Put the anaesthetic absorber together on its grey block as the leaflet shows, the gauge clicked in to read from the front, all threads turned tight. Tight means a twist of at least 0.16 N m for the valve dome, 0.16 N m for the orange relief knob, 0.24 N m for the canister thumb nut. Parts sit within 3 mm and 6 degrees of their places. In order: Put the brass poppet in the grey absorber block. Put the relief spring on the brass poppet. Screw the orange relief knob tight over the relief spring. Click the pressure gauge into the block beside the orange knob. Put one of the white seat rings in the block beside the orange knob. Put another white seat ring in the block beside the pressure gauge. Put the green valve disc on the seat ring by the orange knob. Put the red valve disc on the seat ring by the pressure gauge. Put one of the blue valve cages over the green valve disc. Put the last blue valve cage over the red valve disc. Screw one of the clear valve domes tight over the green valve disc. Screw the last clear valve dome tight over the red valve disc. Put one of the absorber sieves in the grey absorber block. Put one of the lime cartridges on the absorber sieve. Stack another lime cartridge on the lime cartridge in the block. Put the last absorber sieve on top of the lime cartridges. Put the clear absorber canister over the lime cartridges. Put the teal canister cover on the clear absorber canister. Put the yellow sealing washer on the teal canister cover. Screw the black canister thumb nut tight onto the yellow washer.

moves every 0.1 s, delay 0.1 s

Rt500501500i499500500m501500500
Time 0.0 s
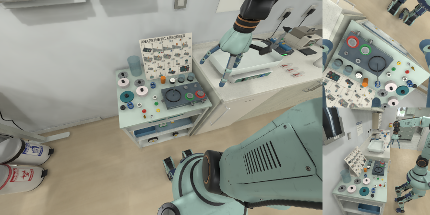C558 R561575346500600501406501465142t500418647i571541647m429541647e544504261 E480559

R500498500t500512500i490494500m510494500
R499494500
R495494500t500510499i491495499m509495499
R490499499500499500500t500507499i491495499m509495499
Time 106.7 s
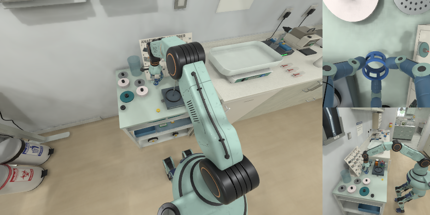C558 R494648406499600500531500595036t500473646i522512645m478513645e523550330 E480559

R554481491
R554482492
R555482491
R554483490
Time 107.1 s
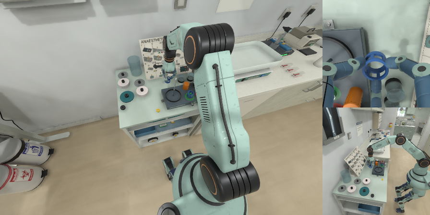C558 R518639402499600500531500595036t500473646i522512645m478513645e535538324 E480559

R554483490
R554485488
R554488486
R554491483
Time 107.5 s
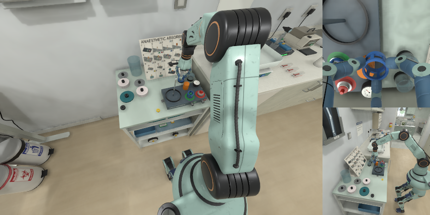C558 R542632397499600500531500595036t500473646i522512645m478513645e545530318 E480559

R552497479i483491492m517490492
R550504474
R544513470
R537520471500500499500
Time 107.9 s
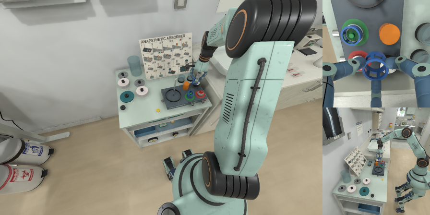C558 R565633387499600500531500595036t500473646i521513645m478513645e553525313 E480559

R522525481
R508524493
R502515498
R500505500
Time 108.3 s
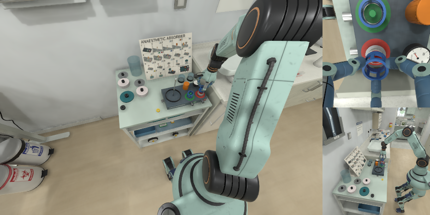C558 R573643380500600500531500595036t500473646i521513645m478513645e556526314 E480559

hold
hold
R500503501499500499500
R501507501
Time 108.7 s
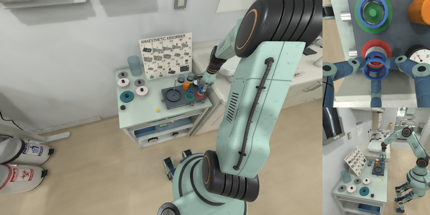C558 R573643380500600500531500595036t500473646i521513645m478513645e556527315 E480559

R500509500
R500509500
R500508500
R500508500
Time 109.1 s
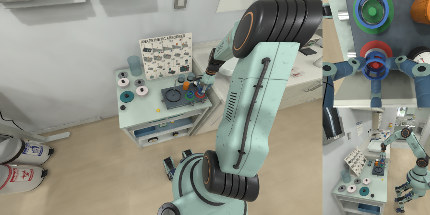C558 R573647380501600499531500595036t500473646i521513645m478513645e556529317 E480559

hold
hold
hold
Rt500510497i488493495m514493494
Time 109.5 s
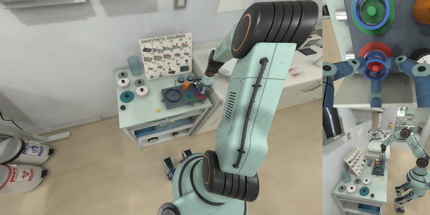C558 R573649380501600499531500595036t500473646i521513645m478513645e556529317 E480559

Rt500503499i496498498m505497498
Rt500499500i501500500m499500500
Rt500497500i502501500m497501500
Rm498501500
R500501500i501501500
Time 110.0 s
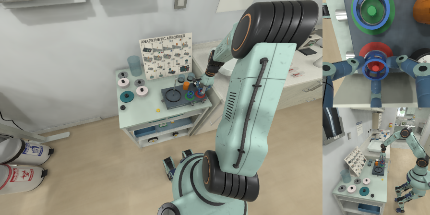C558 R573649380501600499531500595041t500470646i524514646m475514646e556529317 E480559

R500499500t500495500i506504500m495503500
R499489501500499500500t500490501i511507501m490506501
R498479504500496500500i510506501m490506501
R490477516500485500500t500494500
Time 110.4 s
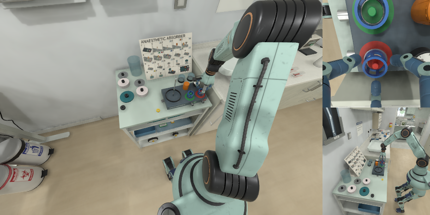C558 R573644381501600499528500596060t500461647i533519646m467519646e556527315 E480559

R480481530500474500500i504502500
R475488538500467501500i502501500
R474493540500464501500t500499500m499501500
R474498539500464501500
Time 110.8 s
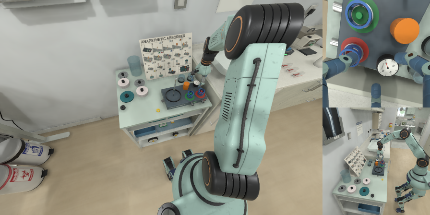C558 R563638396501600499482501598067t500459646i536521647m464520646e552533321 E480559

R474501540500464501500
R473505541500464501500
R473509540501464501500
R474512539501464501500
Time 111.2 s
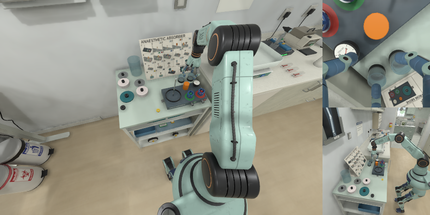C558 R551640413500600499433501574067t500458646i536521647m464521646e548547332 E480559

R476514536501467501500
R483518526501476501500
R491518514501487500500
R497511506
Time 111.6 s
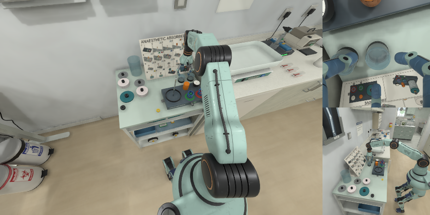C558 R543647425500600499410501544067t500458646i536521647m464521646e545564341 E480559

hold
R500500500501500501500
hold
hold
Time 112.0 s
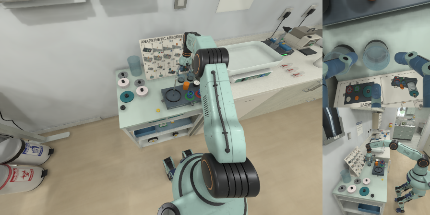C558 R543648425500600500410500544067t500458646i536521647m464521646e545565341 E480559

R500506500
R500513500
R500517500
R500517500
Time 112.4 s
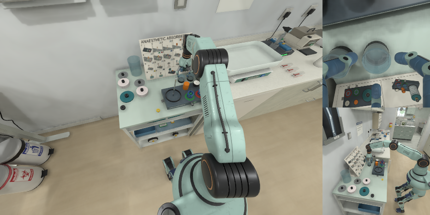C558 R543652425500600500410500544067t500458646i536521647m464521646e545567341 E480559

R500516500t500508499i490494498m510494498
R500513500t500504500i497498500m503498500
R500507500t500511498i486492497m514492497
Rt500499501i502501501m498501501
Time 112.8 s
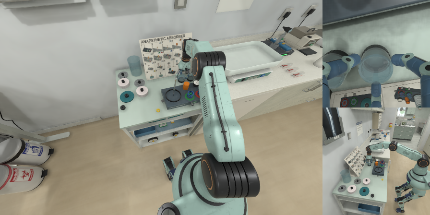C558 R543658425500600500410500544054t500464646i530517646m470517646e545569342 E480559

R500500500t500497501i504502501
Rt500504499i495497499m505497499
Rt500518494i477487491m522487491
Rt500529488i465479481m535480481
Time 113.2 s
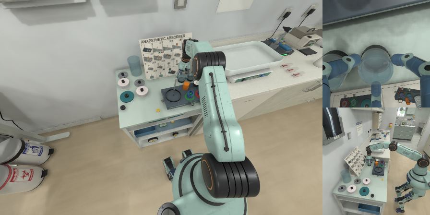C558 R543658425500600500410500544051t500465646i529517646m471516646e545569342 E480559

Rt500532486i463478477m537479477
Rt500531486m536480478
hold
hold
R500487499m535479478
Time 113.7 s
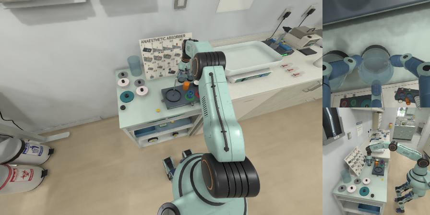C558 R543658425500600500410500544049t500467645i528517646m473516645e545569342 E480559

R500472497500498500500
R502458490500491500500
R504451480500483500500
R507452467500473500500
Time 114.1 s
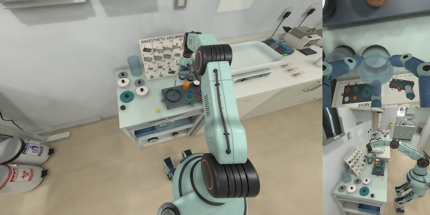C558 R544641420500600500405499531049t500467645i528517646m473516645e545555336 E480559

R509461456499466500500
R509468451499461500500
R509475450499460500500
R510481449499459500500
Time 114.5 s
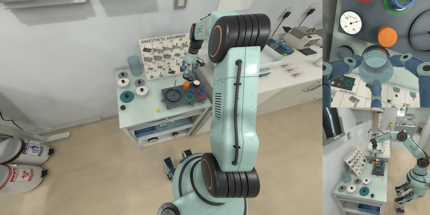C558 R548627400500600500403500476049t500467645i528517646m473516645e546531320 E480559

R510489449499459500500
R509504450499459500500
R509518454499462500500
R506525469499475500500
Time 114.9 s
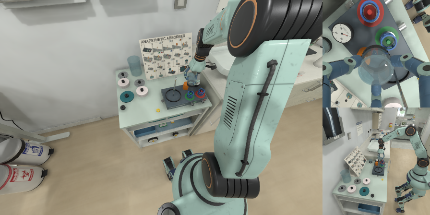C558 R552628379500600500435500424049t500467645i528517646m473516645e547519305 E480559

R503525484499487500500
R501516494
hold
R500500499500500500500
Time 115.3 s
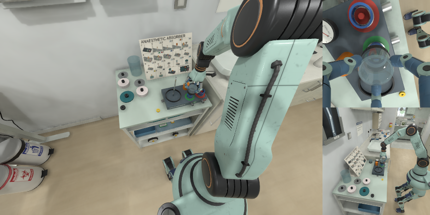C558 R553635374500600499444499417049t500467645i528517646m473516645e547520306 E480559

hold
hold
R500503501
R500507501499500499500
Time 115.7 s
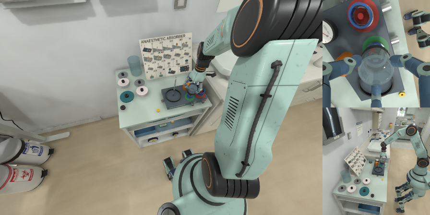C558 R553636374500600499444499417049t500467645i528517646m473516645e547520306 E480559

R500513500
R500517500
R500517500
R500516499
